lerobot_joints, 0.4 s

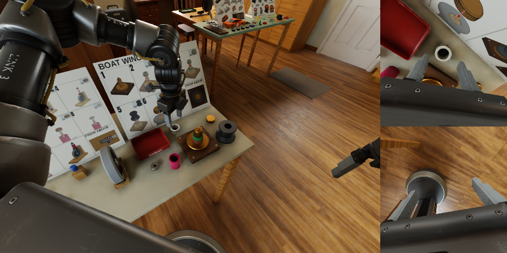R joints 127 52 -107 134 -84 25 170, 392 -324 939, 0 0 -100, 0 -100 0, 110. L joints 115 27 -121 106 -66 16 63, 520 219 849, 0 0 -100, 97 -24 0, 58. Torso joints 594. Base. Head 18 48. Camera 125 24 1288, 64 21 -74, 31 -95 0
{"right_j1.pos": 127.3, "right_j2.pos": 51.7, "right_j3.pos": -107.2, "right_j4.pos": 133.6, "right_j5.pos": -83.6, "right_j6.pos": 25.1, "right_j7.pos": 169.9, "right_grip.pos": 100, "left_j1.pos": 115.3, "left_j2.pos": 26.8, "left_j3.pos": -120.9, "left_j4.pos": 105.9, "left_j5.pos": -65.7, "left_j6.pos": 16.4, "left_j7.pos": 62.6, "left_grip.pos": 53, "t1.pos": 594.1, "forward.pos": 0.0, "left.pos": 0.0, "turn_left.pos": 0.0, "pan.pos": 18.0, "tilt.pos": 48.0}

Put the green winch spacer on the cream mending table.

{"right_j1.pos": 127.4, "right_j2.pos": 51.7, "right_j3.pos": -107.2, "right_j4.pos": 133.5, "right_j5.pos": -83.7, "right_j6.pos": 25.2, "right_j7.pos": 169.8, "right_grip.pos": 100, "left_j1.pos": 122.7, "left_j2.pos": 21.3, "left_j3.pos": -115.9, "left_j4.pos": 108.2, "left_j5.pos": -68.2, "left_j6.pos": 24.7, "left_j7.pos": 70.7, "left_grip.pos": 53, "t1.pos": 593.1, "forward.pos": 0.0, "left.pos": 0.0, "turn_left.pos": 0.0, "pan.pos": 17.9, "tilt.pos": 48.0}
